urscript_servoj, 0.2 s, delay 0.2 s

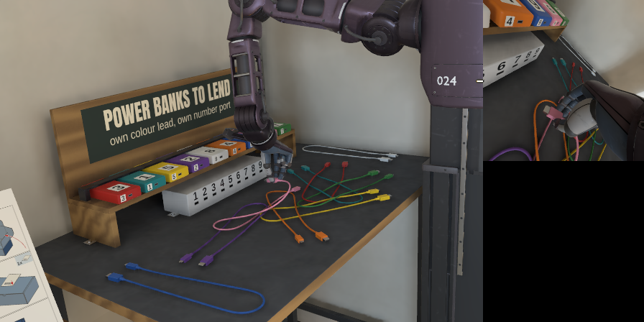R joints -22 111 -52 116 -84 50 13, 84 -457 899, 0 0 -100, -100 2 0, 10, tips 13 27 104, 19 50 105, 5 50 105, -8 36 47, -18 35 43. Torso joints 747. Base. Camera 1119 243 1322, -76 -59 -29, -59 80 -9
servoj([-0.3786, 1.9301, -0.9066, 2.0252, -1.4726, 0.8707, 0.2184])
rq_move(222)
set_thumb([0.013, 0.027, 0.104])
set_index([0.019, 0.050, 0.105])
set_middle([0.005, 0.050, 0.105])
set_ring([-0.008, 0.036, 0.047])
set_little([-0.018, 0.035, 0.043])
set_torso([0.747])
set_base([0.000, 0.000, 0.0000])

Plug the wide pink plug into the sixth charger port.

servoj([-0.3909, 1.8937, -0.8886, 2.0044, -1.4993, 0.8837, 0.2335])
rq_move(255)
set_thumb([0.014, 0.041, 0.100])
set_index([0.018, 0.043, 0.102])
set_middle([0.005, 0.044, 0.102])
